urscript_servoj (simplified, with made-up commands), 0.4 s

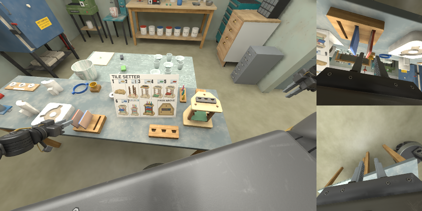R joints -36 113 -10 54 -57 44 15, 323 -819 234, 1 1 -100, -85 53 0, 30. L joints 66 79 -100 116 -8 -20 83, 520 416 128, 72 -26 -65, 35 94 1, 32. Torso joints 806. Base. Camera 120 -18 672, 56 -15 -81, -25 -97 0
right: servoj([-0.6363, 1.9762, -0.1810, 0.9389, -0.9962, 0.7613, 0.2627])
right: rq_move(186)
left: servoj([1.1545, 1.3864, -1.7528, 2.0205, -0.1346, -0.3573, 1.4459])
left: rq_move(181)
set_torso([0.806])
set_base([0.000, 0.000, 0.0000])

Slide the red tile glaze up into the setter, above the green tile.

right: servoj([-0.6441, 1.9783, -0.1776, 0.9366, -0.9935, 0.7644, 0.2655])
left: servoj([1.1422, 1.3474, -1.7516, 1.9783, -0.1189, -0.3509, 1.4473])
set_base([0.000, 0.000, -0.0005])
